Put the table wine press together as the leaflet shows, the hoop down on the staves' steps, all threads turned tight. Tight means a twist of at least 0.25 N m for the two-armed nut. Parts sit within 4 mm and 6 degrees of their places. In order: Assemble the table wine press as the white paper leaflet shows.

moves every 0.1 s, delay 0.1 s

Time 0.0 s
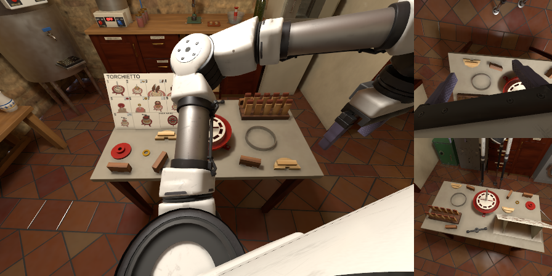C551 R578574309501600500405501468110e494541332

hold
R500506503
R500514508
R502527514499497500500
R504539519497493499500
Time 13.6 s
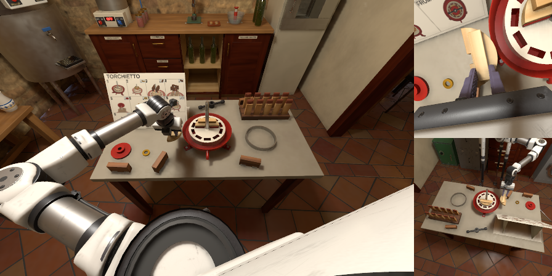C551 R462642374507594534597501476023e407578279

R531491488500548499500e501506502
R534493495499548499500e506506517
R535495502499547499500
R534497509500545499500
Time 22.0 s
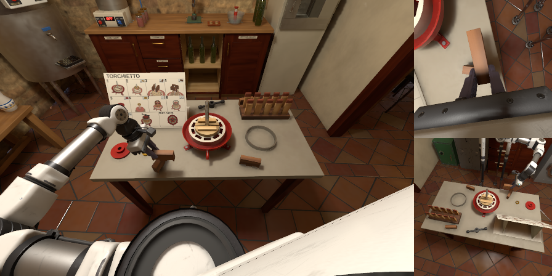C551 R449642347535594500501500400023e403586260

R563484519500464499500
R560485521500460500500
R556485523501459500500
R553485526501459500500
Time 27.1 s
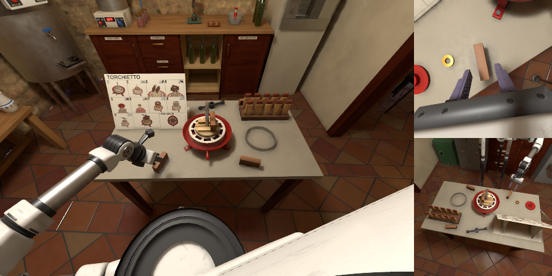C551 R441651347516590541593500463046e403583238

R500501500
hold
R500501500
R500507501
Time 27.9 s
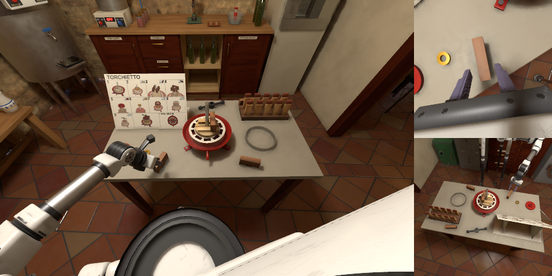C551 R441661347516590541593500463046e403588239

R500516500500500500460
R500508499
hold
R500500500500500501470
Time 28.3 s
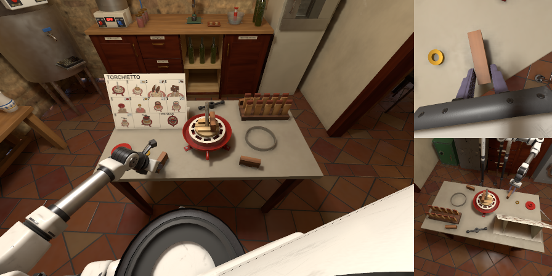C551 R441666347516590541593500463024e403591240

R500500500
hold
hold
hold
R503490502
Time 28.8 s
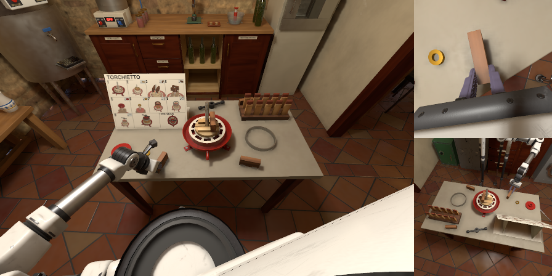C551 R441666347515590541593501463023e403591240

R508480506
R520471515500498500500
R533467524500494499500
R540465531500487500500
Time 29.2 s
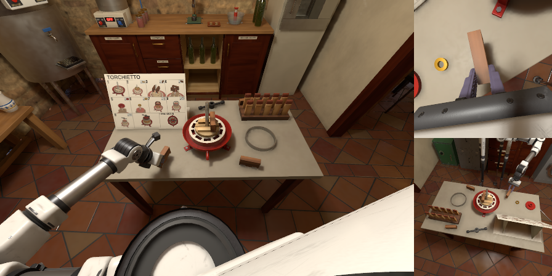C550 R447657351515590541594500466023e402587244

R541466534500481500500
R541467536501479500500
R541469537501480500500
R543471538501486500500
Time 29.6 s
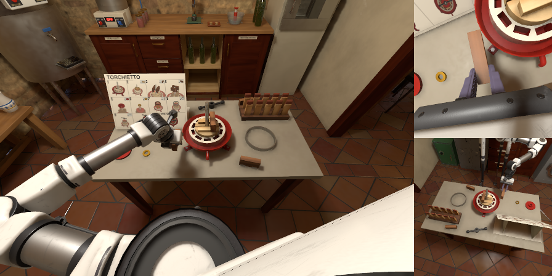C551 R467641367502590544600500495023e405583274

R545473537501493500500
R546479535
R544486532
R534496524
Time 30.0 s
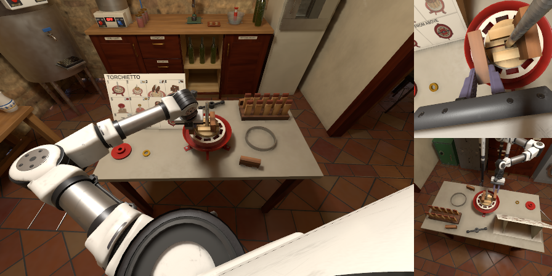C551 R486632382500590544600500501023e416579299

R523503514
R511504505
hold
hold
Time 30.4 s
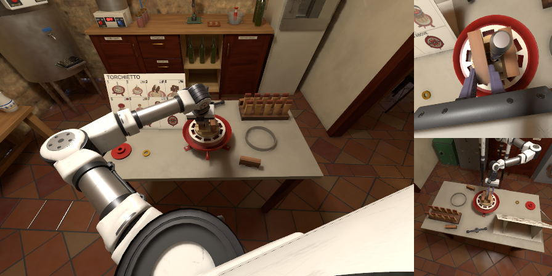C551 R492633386500590544600500501023e421579305

hold
hold
R500504500
R501508500
R501509500
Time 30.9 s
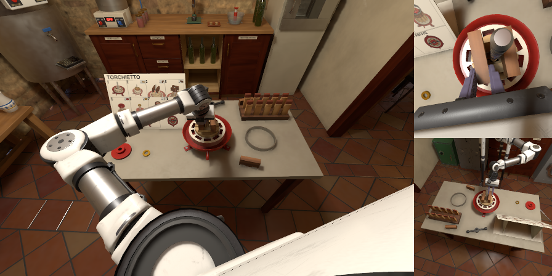C551 R492634386500590544600500501023e421580305

R500508500
R500507500
R500506500
hold
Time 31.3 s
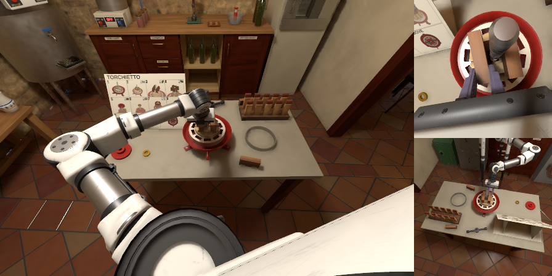C551 R492637386500590544600499501023e421582305

R500502500
hold
hold
R500502500500501500511
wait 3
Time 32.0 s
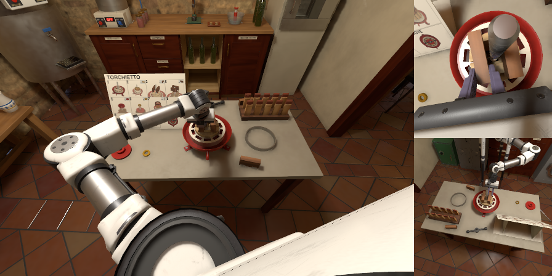C550 R492638386500590544600499500031e420582305

hold
hold
R500490499
R502480498
R509474493
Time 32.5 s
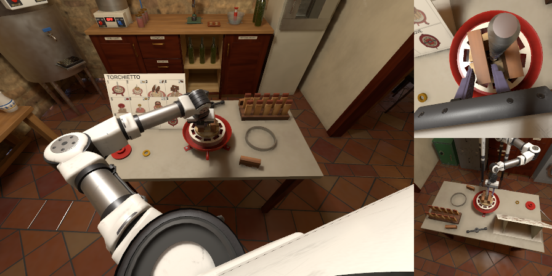C551 R493636386501590544600499500034e420581305

R519475485
R532484476499502500500
R542497469497505500540
R547510466496509501540
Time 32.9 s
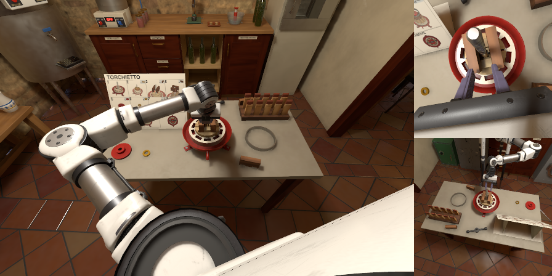C551 R503627378502590544600499498034e424576309

R547520467495511501540
R547526469494512501540
R547528472495511501540
R548529475497508501540
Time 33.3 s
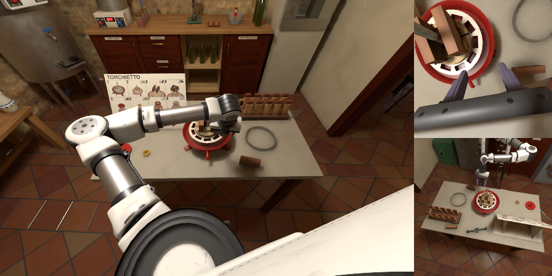C551 R523636364506593536598500482075e434580319

R548529478498504500527
R547527481
R543524483
R531520488
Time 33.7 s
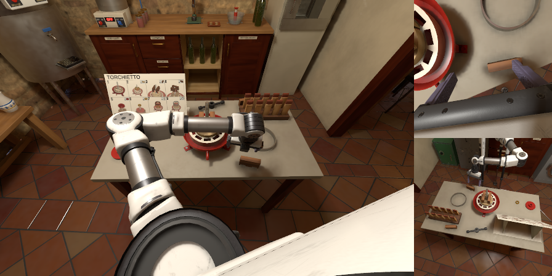C551 R541646355508594534597500477110e446585327

R519515493500500500500
R509508497
hold
hold
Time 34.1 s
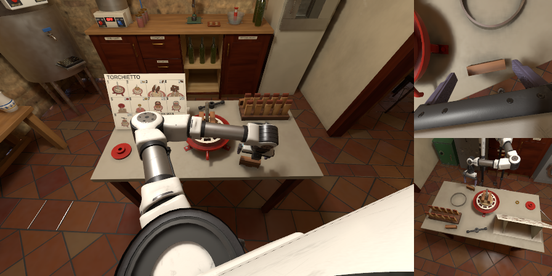C551 R550653352507594533597500477110e456589332

hold
hold
R501507500500501500500
R502516500
R502524500
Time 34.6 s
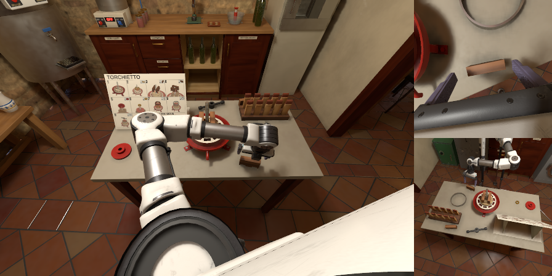C551 R550655352508594533597500476110e456591332

R501528500
R501523499
R500514500501501500460
R500508500500501500460
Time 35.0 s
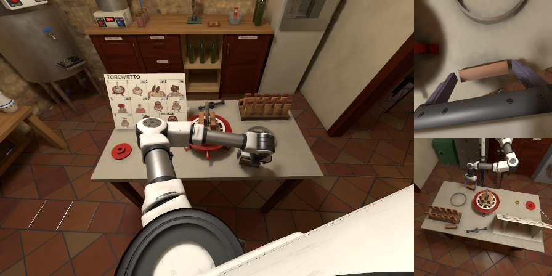C551 R551664352508594533597500476110e457595331

R500504500500500500460
hold
R500500500500500500460
R500500500500500500460
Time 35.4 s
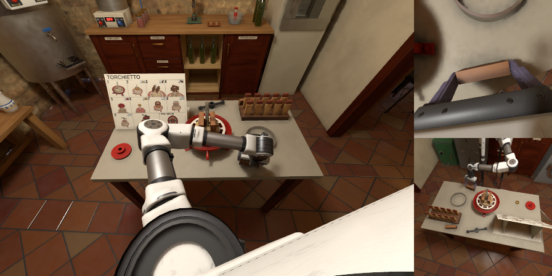C551 R551666352508594534597500476094e457596331

R500500500500500500490
R500500500500500500490
R500500500500500500490
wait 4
R497490501
R491478505
R479465512500498500500
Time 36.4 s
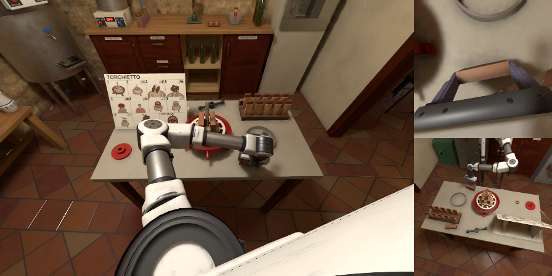C551 R550664352508594534597500476093e455593331

R467458518500496500500
R460455521500491500500
R457455523500486500500
R456455524500485500500
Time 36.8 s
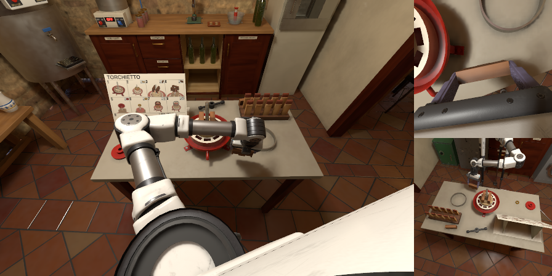C551 R538648359506594534598500482093e446586327

R456455524500487500500
R455458526500492500500
R454462529
R454470532
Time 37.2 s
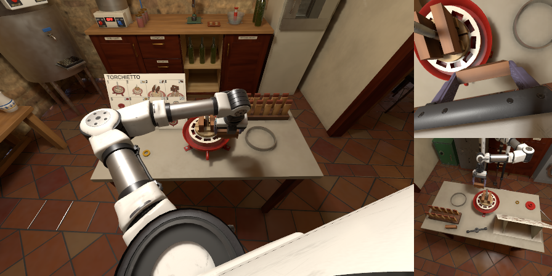C551 R519629369500594535600500500093e434576319

R457481533500500500500
R467494528
R480504519
R491506509
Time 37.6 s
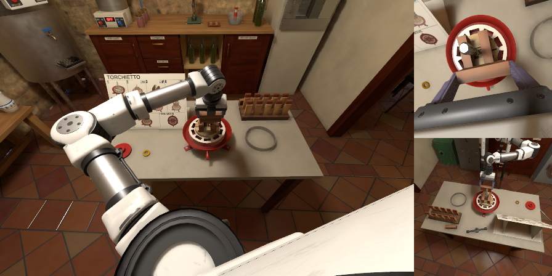C551 R502621382500594534600500501093e427572312

hold
hold
hold
R501504501
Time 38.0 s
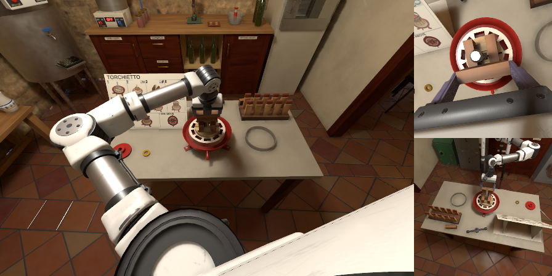C551 R499622385500594535600500501093e426573312

R501509501
R501510501
R500508500
R500507500
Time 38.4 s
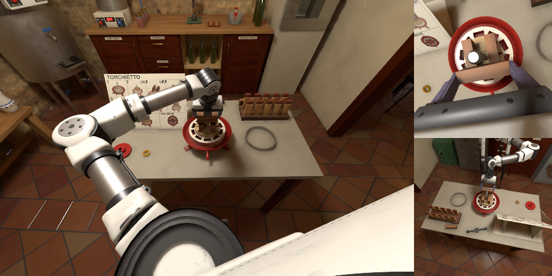C551 R500625385500594535600500501093e427574312

R500507500
hold
hold
R500501500500500499511
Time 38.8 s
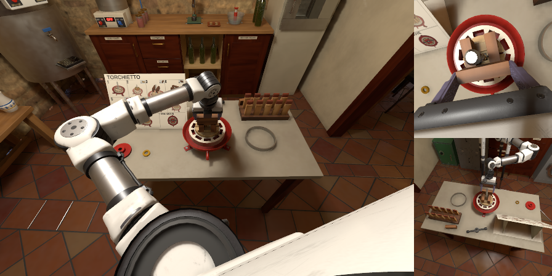C551 R499627385500594535600500501093e427576312

hold
hold
hold
hold
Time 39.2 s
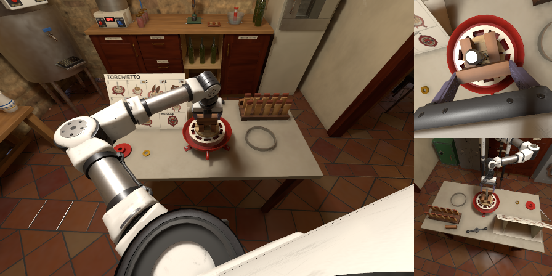C551 R499627385500594535600500501095e426576312

hold
hold
hold
R500492500
R500482500
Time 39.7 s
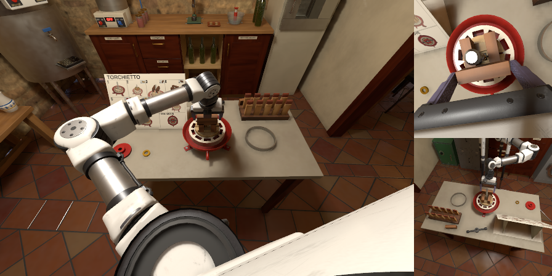C551 R500627385500594535600499501104e426575312

R500469500
R500459500500500501500e504482502
R500454501
R500456500
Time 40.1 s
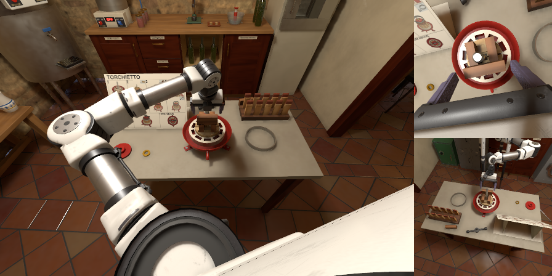C551 R500612385500594535600500501104e427568312

R501465500
R500477500
R500490501
R500497500
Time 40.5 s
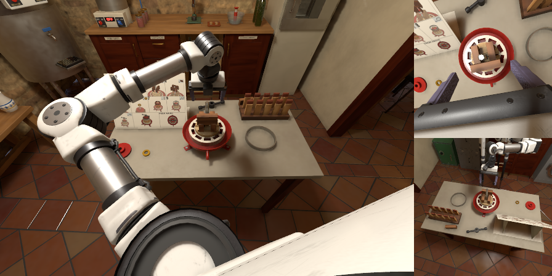C550 R500600385500594535600500501104e428562312

R500500500
hold
hold
B502497500
B506491499
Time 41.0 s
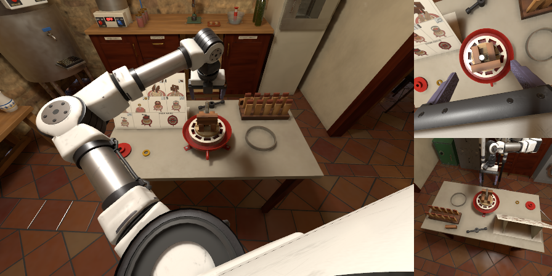C551 R500599385500594535600500501104e429562312

B510484498
B514478496
B517473496
B520468495
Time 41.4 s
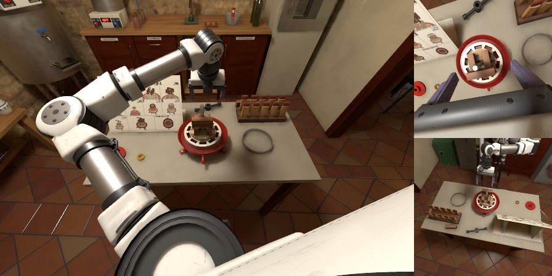C550 R500599385500594535600500501104e429562312

B523464495
B525461494
B526459494
B526458494
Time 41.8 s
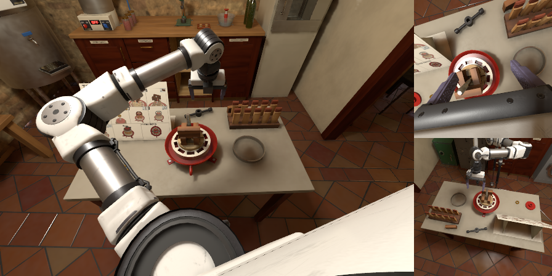C551 R500599385500594535600500501104e429562312

B526458494
B526460494
B524462494
B522464495
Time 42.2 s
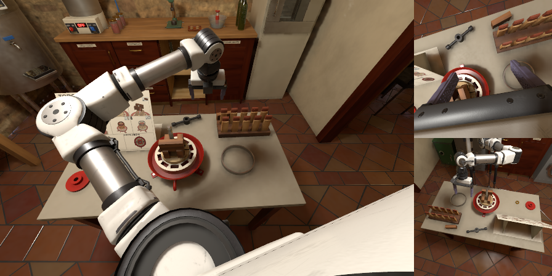C551 R499599385499594535600500501104e427562310

B520468496
B518473496
B514479497
B510484498
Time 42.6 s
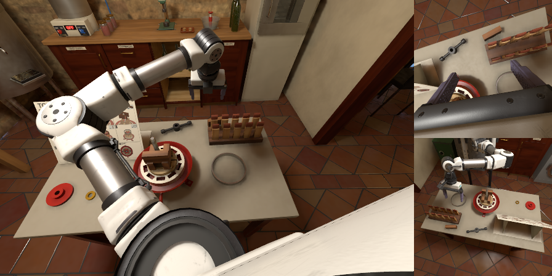C551 R500599385499594535600500501104e428562312

B506491499
hold
hold
hold
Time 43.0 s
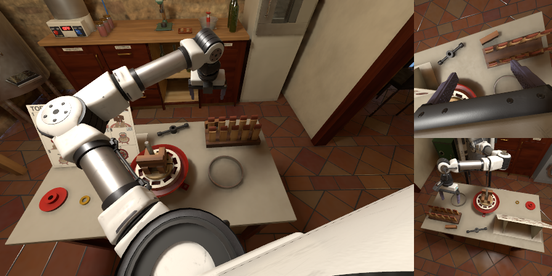C551 R500599385500594535600500501104e429562312

hold
hold
hold
hold
R500503503500504500500
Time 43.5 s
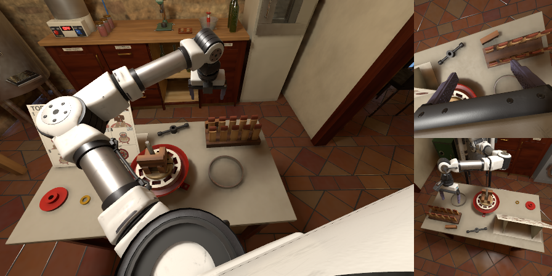C551 R500599385500594535600500501104e429562312

R499507507499510500500
R499513511498517500500
R499517513498524500500
R499523515498532500500
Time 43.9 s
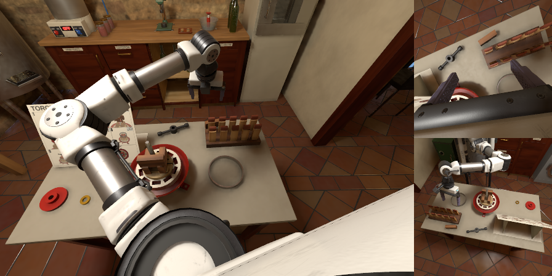C551 R499603389506594533598500482104e428567313

R499527516497539501506
R500529515497544502500
R501529514497546502500
R502529513498547502500
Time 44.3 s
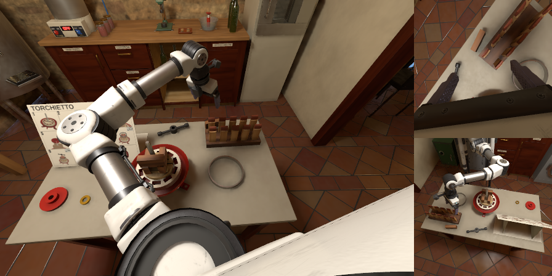C551 R499614395519596521572501431104e431576316

R501529512499547503500
R502528512499547503500
R503527512499547504500
R504527513500547504500
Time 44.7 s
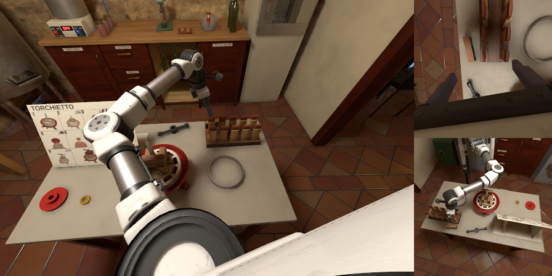C551 R500627401524597503511500401110e441581324

R504527514501547504500
R505527516502547503500
R507526517503547503500
R509526518503545503500
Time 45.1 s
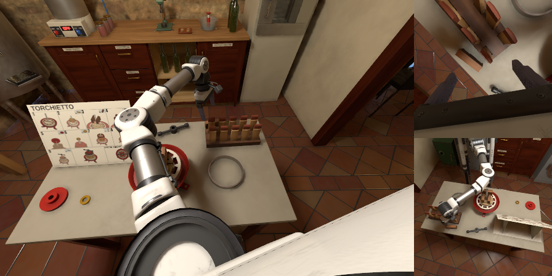C551 R502637406517598491452500412110e451583330

R511524518503542503500
R510521516503535502500
R509517514503527501500
R505514510502519501500
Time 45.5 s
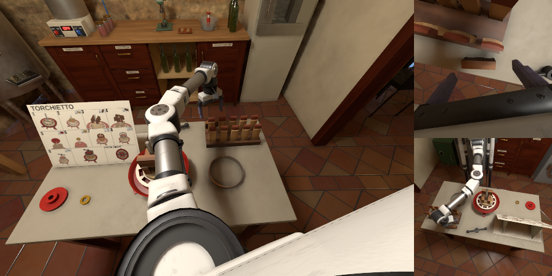C551 R506648414506599488409500460110e471586337

R503510505501512501500
R501506502501506500500
hold
hold
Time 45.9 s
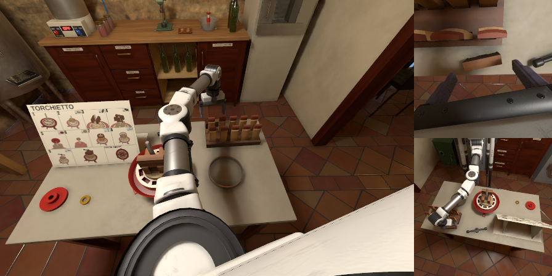C551 R508652416503599489403500474110e474587338

hold
R502507499
R504515498
R503525498499500501500
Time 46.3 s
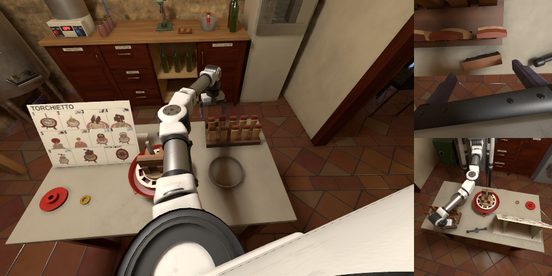C551 R508654416504599489403501474110e474589338

R501528499
R500524499
R500515500500500500460
R500508500500500500460
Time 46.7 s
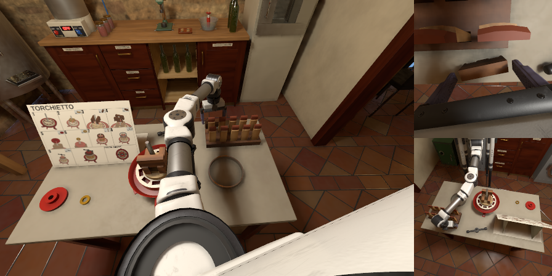C551 R509664415503599488403499474110e478593338

R500504500500500500460
hold
R500501500501500500460
R500500500500500500490
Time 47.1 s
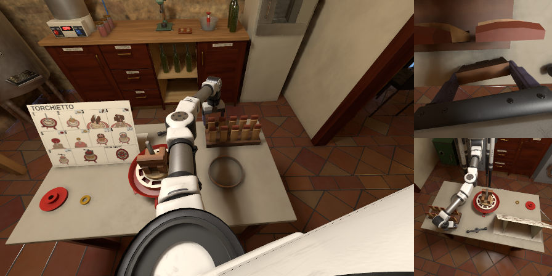C551 R509666415503599488403499474093e478594338

R500501500500500500490
R501501500500500500490
hold
hold
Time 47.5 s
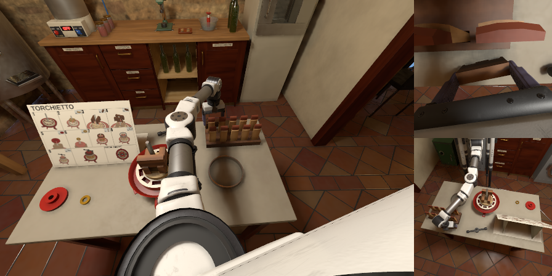C551 R509666415502599488403499475093e478594338

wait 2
R495491498
R488480496
R472470490
R457467483
